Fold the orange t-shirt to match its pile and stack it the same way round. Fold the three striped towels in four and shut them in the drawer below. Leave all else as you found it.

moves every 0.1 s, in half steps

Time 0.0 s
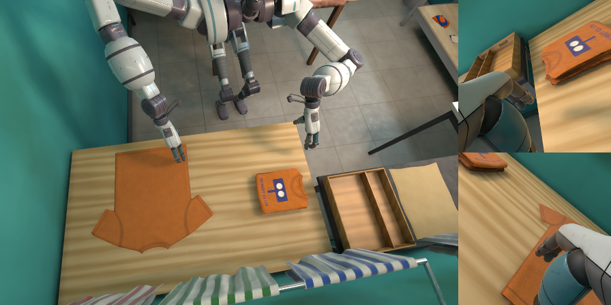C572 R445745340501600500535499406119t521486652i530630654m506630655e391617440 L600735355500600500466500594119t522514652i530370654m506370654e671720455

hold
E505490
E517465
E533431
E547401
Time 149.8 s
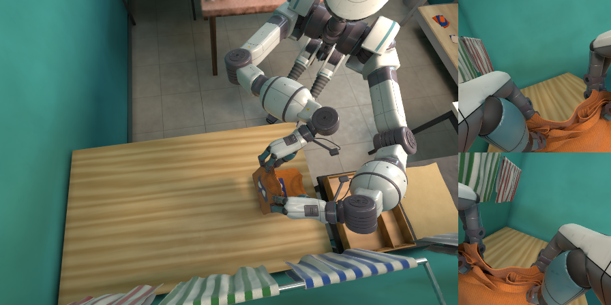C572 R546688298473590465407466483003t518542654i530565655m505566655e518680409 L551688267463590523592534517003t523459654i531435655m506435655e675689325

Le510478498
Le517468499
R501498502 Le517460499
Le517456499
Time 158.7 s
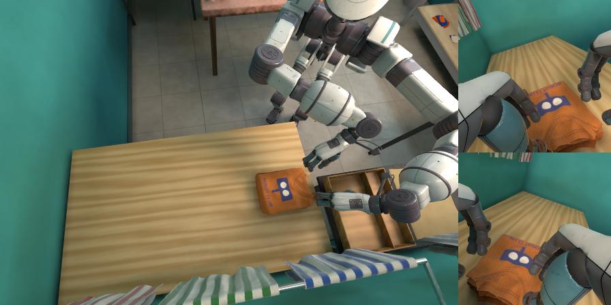C572 R604714307496595470402490483029t521533653i529583654m506583654e543662396 L609714276486595527598510518030t521467653i530417654m506417654e729673335

R500486500 L500488500501502497500
hold
hold
hold
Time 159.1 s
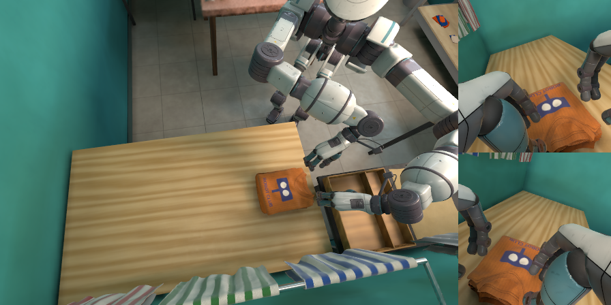C572 R604713307497595470402491483029t521533653i529583654m506583654e542661397 L609713276487595527598509517030t521467653i530417654m506417654e728672335

hold
E492507
E468524
E434548
E401571
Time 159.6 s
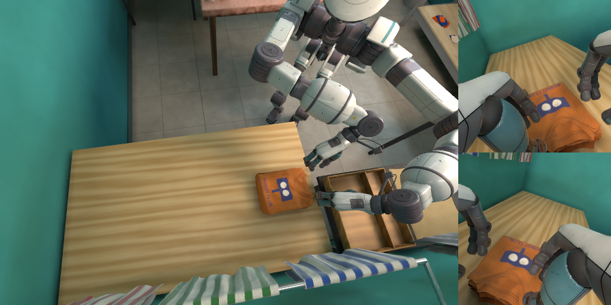C572 R604713307497595470402491483029t521533653i529583654m506583654e542661397 L609713276487595527598509517030t521467653i530417654m506417654e728672335

E383584
E385583
E407567
hold
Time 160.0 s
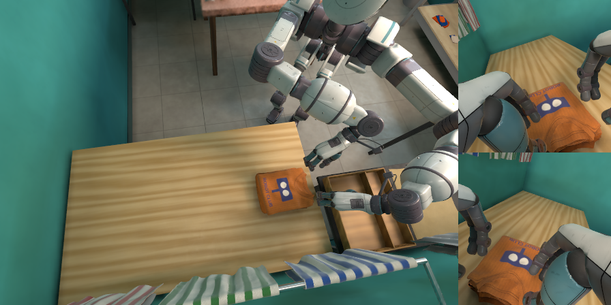C572 R604713307497595470402491483029t521533653i529583654m506583654e542661397 L609713276487595527598509517030t521467653i530417654m506417654e728672335

hold
hold
hold
hold
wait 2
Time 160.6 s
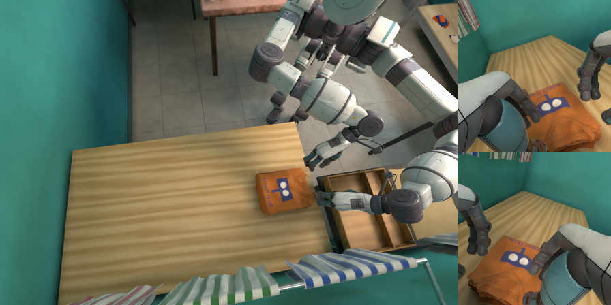C572 R604713307497595470402491483029t521533653i529583654m506583654e542661397 L609713276487595527598509517030t521467653i530417654m506417654e728672335

R491496499501492503500t500497500i500503500m500503500 L496496500496502500500t500502500i500498500m500498500
R482490499503484506500t500494500i500506500m500506500 L490492501490506501500t500506500i500494500m500494500
R470484499506476510500t500491500i500509500m500509500e470460527 L485486503485512503500t500509500i500491500m500491500
R464482498506470510500t500492500m500508500e466456531 L480482502480514502500t500508500i500492500m500492500
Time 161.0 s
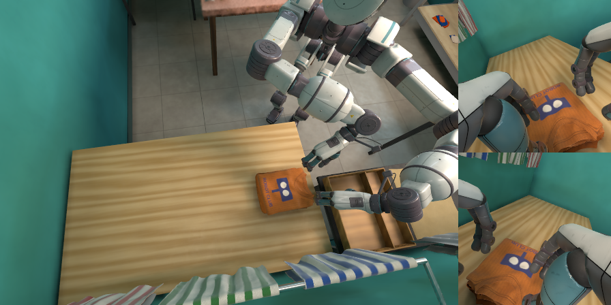C572 R601711307496596471405487473041t521527653i529589654m506589654e539657399 L608711276487597522599510513040t521472653i530411655m506411654e728671335

R464480498507468511500e463464532 L479480499477514503500
R462480498507468511500t500498500i500502500e457476533 L479480499477514503500
R463484499506468513500e460478532 L481486501480516502500
R463484497505468512500e455480536 L481486500480516502500
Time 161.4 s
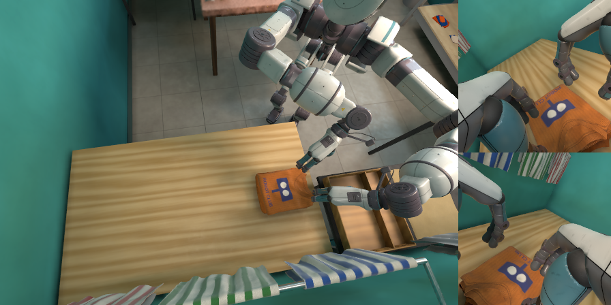C572 R594707307493596474414481452050t521523653i530593654m506594654e531651405 L604708275487599509599513501049t521476653i530407655m506407655e726670334

R463484497506468510500e459484534 L480484502480516502500
R462482498507468511500e458486536 L480484502478514501500
R463484499506466513500e457488537 L481484500478514501500
R463486499505466512500e459486538 L479484499479514504500
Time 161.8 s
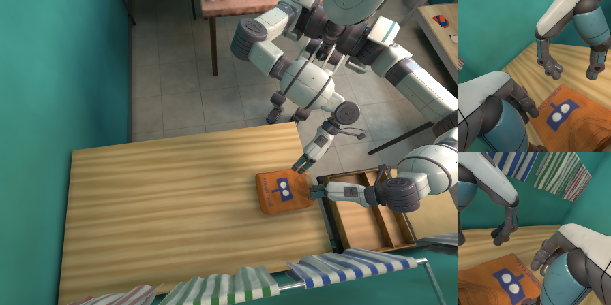C572 R586704306490597477430476433050t521523653i530593654m506594654e523648412 L600705275486599495598513488050t521477653i530407655m506407655e724669334

R463488499506468510500e459490538 L479486499479516504500
R463488499507468511500 L481488500478516501500
R462490498506468513500 L481490500478516501500
R462490498504468514500 L481488500479514504500
